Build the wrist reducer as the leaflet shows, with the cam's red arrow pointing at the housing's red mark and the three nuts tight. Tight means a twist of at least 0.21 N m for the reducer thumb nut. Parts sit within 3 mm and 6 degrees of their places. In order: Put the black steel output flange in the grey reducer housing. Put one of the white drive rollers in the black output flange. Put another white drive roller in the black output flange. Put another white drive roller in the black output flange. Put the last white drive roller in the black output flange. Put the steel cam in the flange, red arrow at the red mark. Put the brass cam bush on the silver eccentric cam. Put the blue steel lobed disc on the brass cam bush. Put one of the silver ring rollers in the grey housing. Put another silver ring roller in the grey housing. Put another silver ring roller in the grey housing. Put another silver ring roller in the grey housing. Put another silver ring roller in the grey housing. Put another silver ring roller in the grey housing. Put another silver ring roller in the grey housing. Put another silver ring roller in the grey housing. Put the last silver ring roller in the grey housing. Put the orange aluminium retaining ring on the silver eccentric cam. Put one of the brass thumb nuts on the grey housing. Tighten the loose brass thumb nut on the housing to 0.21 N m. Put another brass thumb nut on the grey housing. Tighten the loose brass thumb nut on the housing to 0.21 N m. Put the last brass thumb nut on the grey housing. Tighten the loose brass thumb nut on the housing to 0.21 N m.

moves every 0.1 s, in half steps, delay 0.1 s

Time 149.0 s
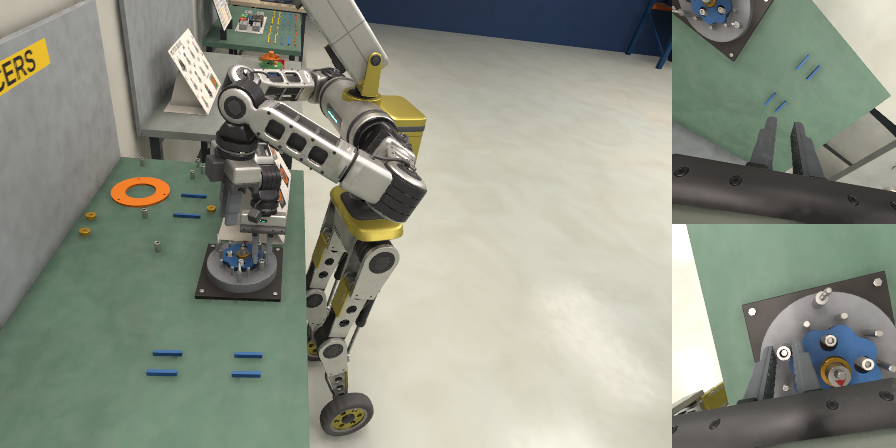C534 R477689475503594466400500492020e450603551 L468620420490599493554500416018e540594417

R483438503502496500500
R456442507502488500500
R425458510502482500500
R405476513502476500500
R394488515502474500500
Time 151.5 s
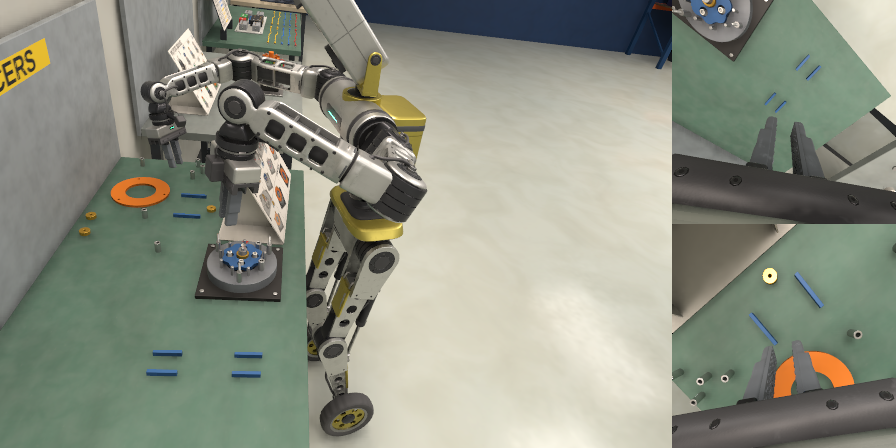C534 R399673562523597490464499407020e438609616 L468620420490599493554500416018e540594417

R486508609502470502500
R508514609502470502500
R529520604502470502500
R543522598501470504500
R553524594502472502500
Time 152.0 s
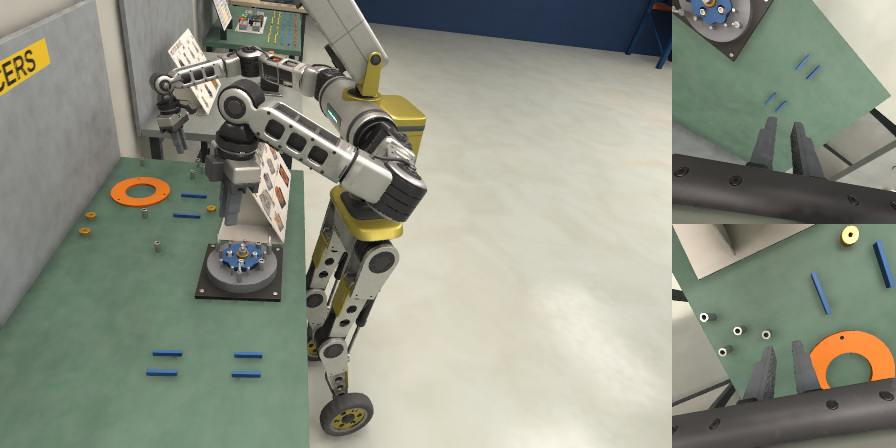C534 R398676591523597497491499400020e445609631 L468620420490599493554500416018e540594417

R558524591502472502500
R560524591500472502500
R552528578500478502500
R538538553500486500500
R522534526500492500500
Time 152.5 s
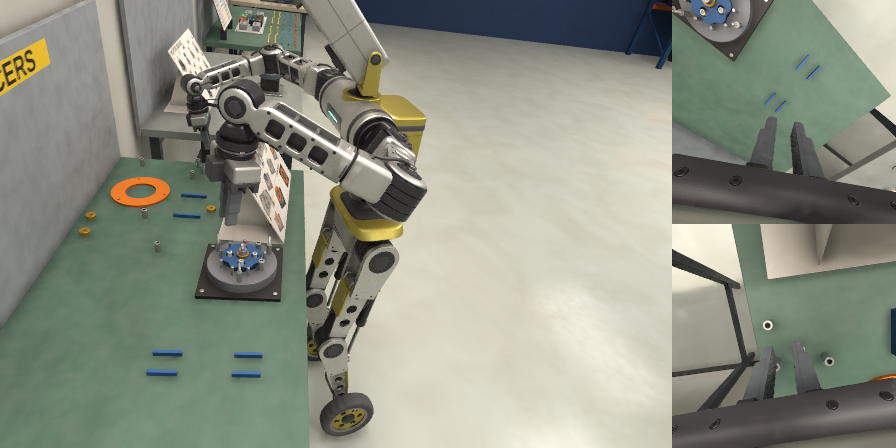C534 R412683615519598503516500401020e460611650 L468620420490599493554500416018e540594417

R509518510
R502504500
hold
hold
R500500500
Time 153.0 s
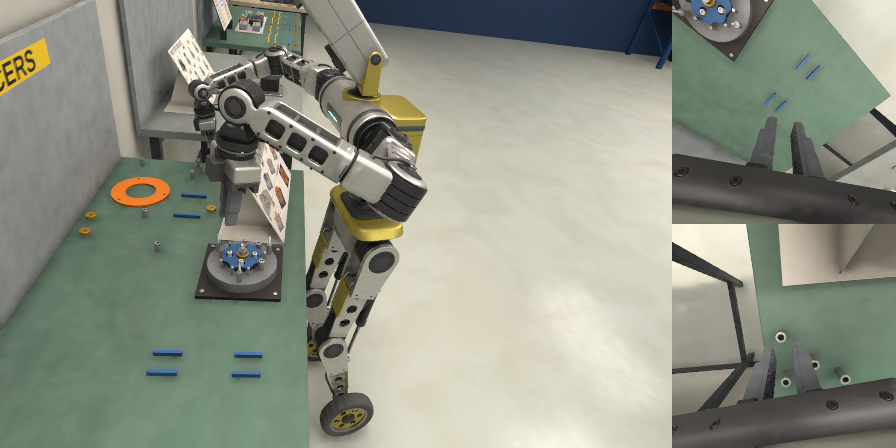C534 R415687618519598503520500402020e463612652 L468620420490599493554500416018e540594417

R500502500500500500512
R501518504
R505536507
R507544507
R507542505
R506534503
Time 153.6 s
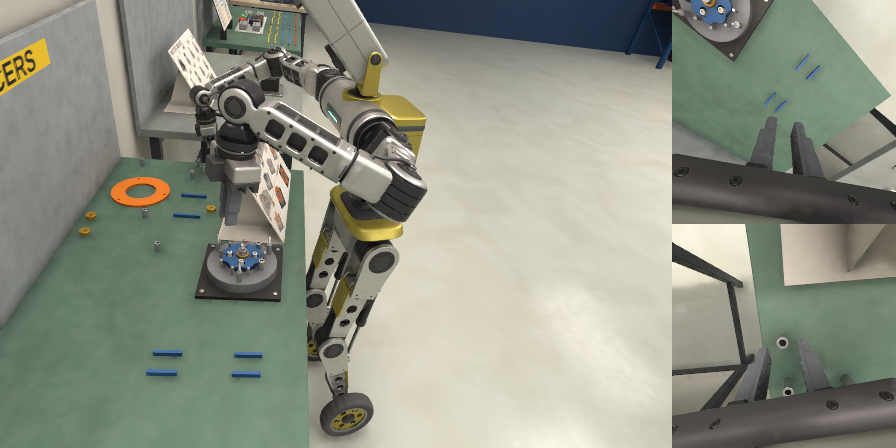C534 R416694619519598504520500402032e463613652 L468620420490599493554500416018e540594417

R504528501
R502516500
R502506500
hold
hold
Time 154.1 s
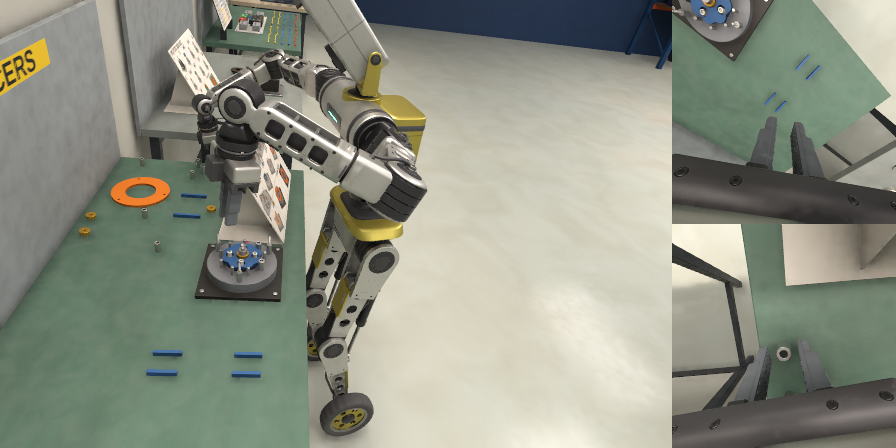C534 R417700620519598504520500402032e462615652 L468620420490599493554500416018e540594417

R500500500500500500468
hold
hold
hold
R498494500
R494470499
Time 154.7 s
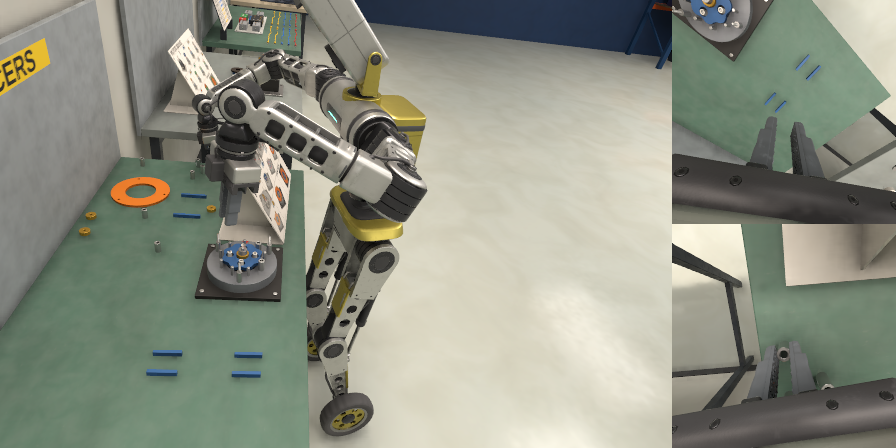C534 R417700620519598504520500402014e462615652 L468620420490599493554500416018e540594417

R489442494
R482428475500498500500e489478494
R479428454500494498500e477478482
R477436429502490498500e463482466
R476444413500488500500e453482454
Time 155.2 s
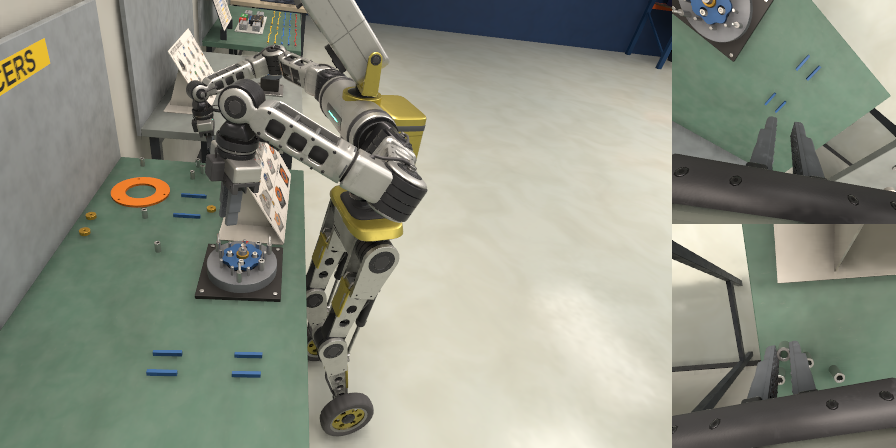C534 R413686614519598504522500402014e460611650 L468620420490599493554500416018e540594417

R475446407500488500500
R475446409500488500500
R475446409500486500500
R477446407500486500500
R477448407500488500500
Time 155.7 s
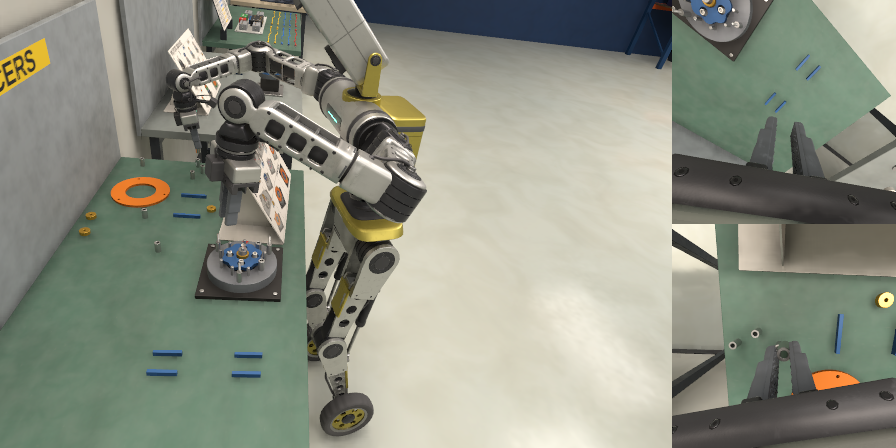C534 R407671590519598507533500406014e448606636 L468620420490599493554500416018e540594417

R479450405498488500500
R488454403498486500500
R496460400500486502500
R509470398500486502500e480478422
R523480396500486500500
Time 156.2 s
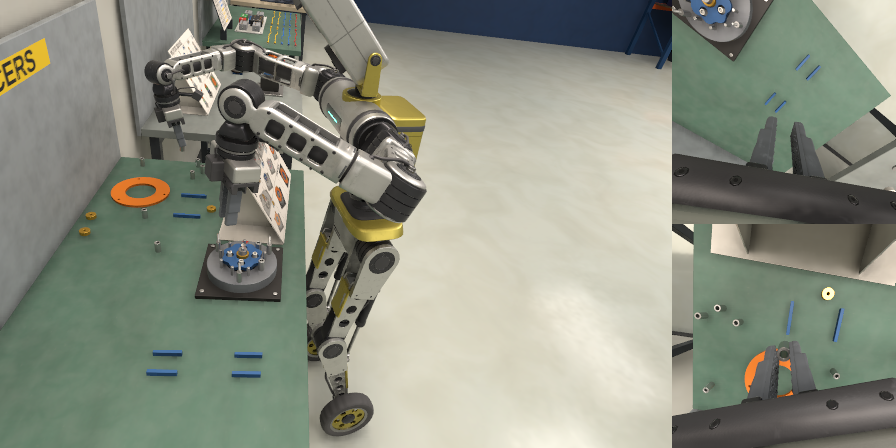C534 R403658564518598509544500410014e439601615 L468620420490599493554500416018e540594417

R535490398500488500500
R543496400500488500500
R547500402500488500500
R547500402498486500500
R547500402498486500500
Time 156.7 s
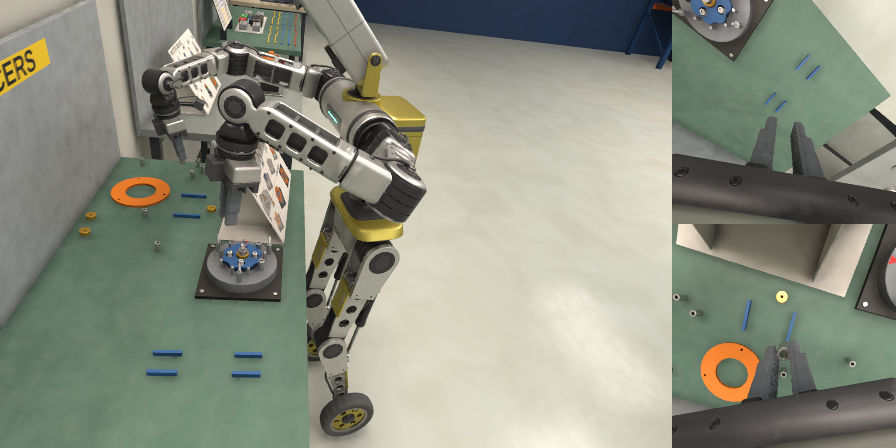C534 R412655537517598511555500416014e436599595 L468620420490599493554500416018e540594417

R550502403500488500500
R560508409500488500500
R567512416498486500500e515500432
R575518427498486500500
R583524437500488500500
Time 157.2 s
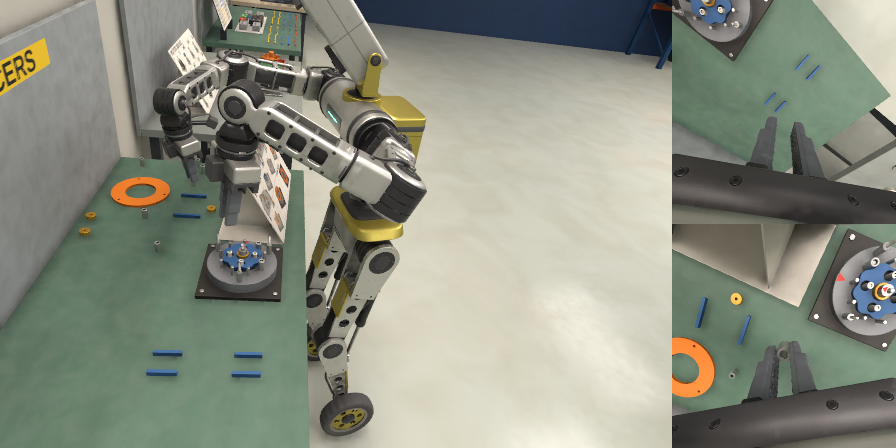C534 R428656512515598513565500424014e439600574 L468620420490599493554500416018e540594417

R590530446500488500500
R593530453498486500500
R594532457498486500500
R596534459500488500500
R594534459500488500500
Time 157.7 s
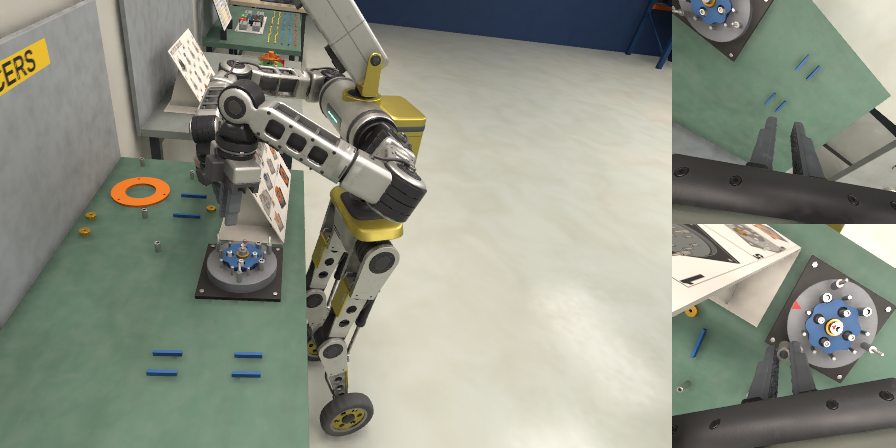C534 R452664497514598514574500433014e443603561 L468620420490599493554500416018e540594417

R592534456500488500500
R588538460500488500500
R577542464498488500500
R548548478
R522548489
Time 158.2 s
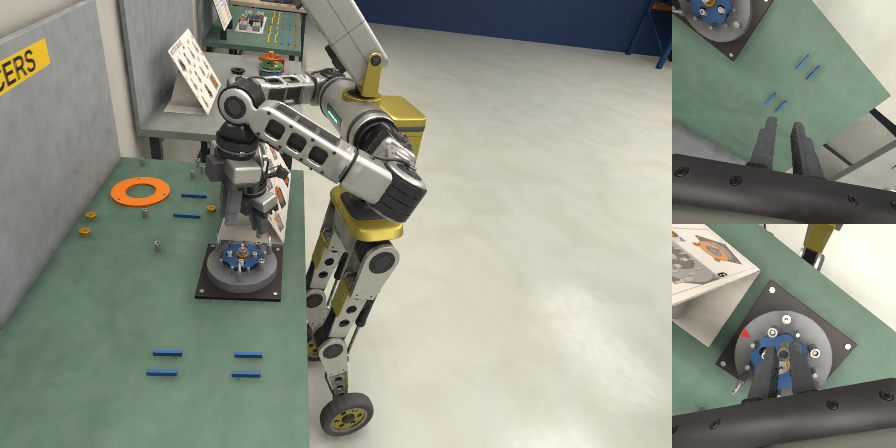C534 R476674487512598516581500442014e452609547 L468620420490599493554500416018e540594417

R506532499
R500512500500500500500
hold
hold
R500506500
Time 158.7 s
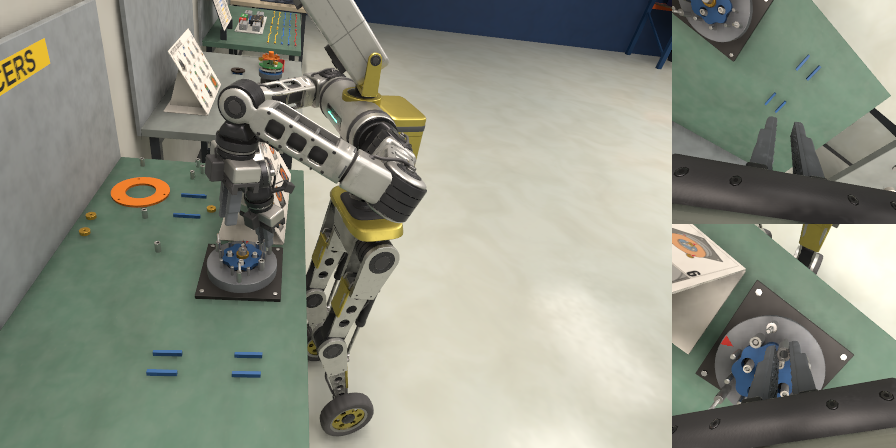C534 R478681485512598516582500442014e454613545 L468620420490599493554500416018e540594417

R498512500
R498512498
R500512498
R502520500
R500526500
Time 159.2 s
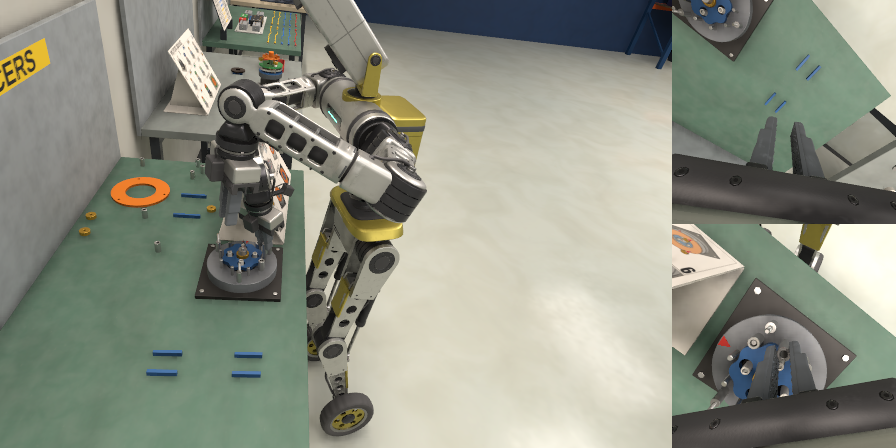C534 R478684485512598516581500442014e454614545 L468620420490599493554500416018e540594417

R500526500
R500524500
R500514500
R500504500
hold
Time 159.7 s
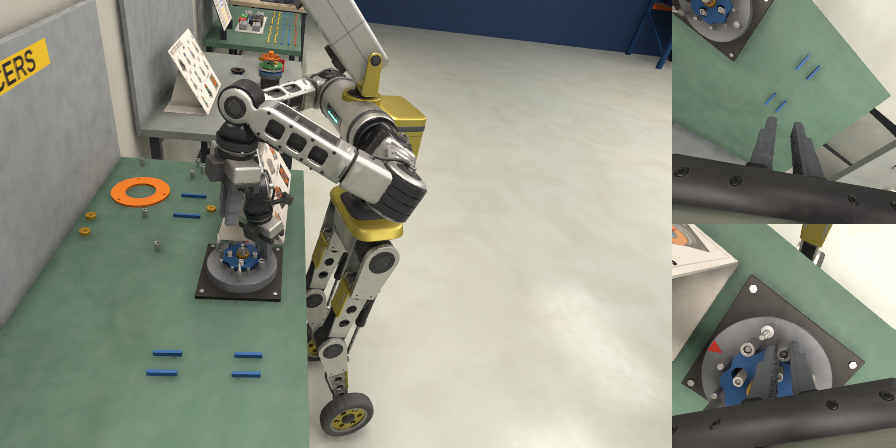C534 R478690485512598516582500442014e455618544 L468620420490599493554500416018e540594417

hold
R500500500500500500510
R500500500500500500506
hold
hold
R500484500
